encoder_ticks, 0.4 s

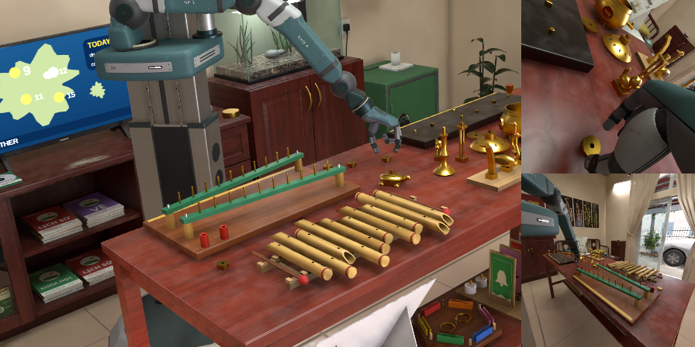R joints -103 83 61 -1 0, -110 675 819, 0 0 -100, -22 98 0, 23, tips 15 20 124, 15 73 125, 6 43 74. Torso joints 801. Base. Camera 1891 1069 1551, -87 -34 -36, -33 94 -10
877,2988,2743,2038,2052,23,15,20,124,15,73,125,6,43,74,801,0,0,2048

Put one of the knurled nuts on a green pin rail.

878,3032,2697,2045,2047,23,15,20,124,15,73,125,6,43,74,801,0,0,2048
